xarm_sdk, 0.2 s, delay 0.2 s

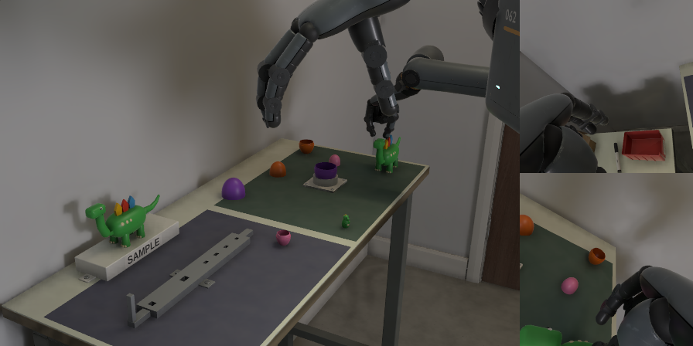R 149 -660 102, 0 1 -100, 60 -80 -1, 7, tips 16 30 123, 25 64 125, 6 44 75, -13 40 66. L 467 278 455, 0 0 -100, -100 0 0, 96, tips 17 13 122, 29 -106 123, 6 -107 125, -18 -107 121. Base. Camera 585 880 631, -7 -92 -38, -100 8 0
right.set_servo_cartesian([148.8, -660.3, 102.5, -179.6, -0.6, 37.2])
right.set_gripper_position(65)
right.move_thumb(16.0, 30.1, 122.9)
right.move_index(25.1, 64.4, 124.5)
right.move_middle(5.6, 43.5, 74.7)
right.move_ring(-13.1, 40.1, 66.3)
left.set_servo_cartesian([467.2, 278.0, 455.0, 180.0, -0.1, -90.0])
left.set_gripper_position(850)
left.move_thumb(16.9, 12.7, 121.9)
left.move_index(29.1, -106.0, 123.5)
left.move_middle(5.6, -106.9, 124.6)
left.move_ring(-18.0, -107.0, 121.0)
base.move(0.0, 0.0, 0.0)

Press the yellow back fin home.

right.set_servo_cartesian([148.5, -662.0, 115.5, -179.7, -0.8, 37.1])
right.set_gripper_position(85)
right.move_thumb(17.1, 28.1, 124.0)
right.move_middle(5.6, 43.5, 74.3)
right.move_ring(-13.2, 40.4, 66.5)
left.set_servo_cartesian([468.0, 275.6, 456.2, 180.0, 0.0, -90.0])
base.move(0.1, -0.1, 0.0)
